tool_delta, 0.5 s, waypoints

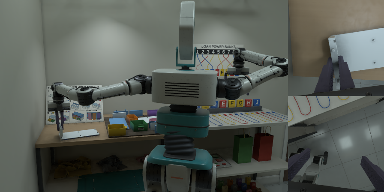R 605 278 1599, 0 100 0, 96 0 -26, 128. L -518 493 1488, 0 100 0, 91 0 41, 13. Base. Camera 1416, 0 19 98, 100 -1 0

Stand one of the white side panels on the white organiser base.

R500501500 L501501517500500501487 B500500500
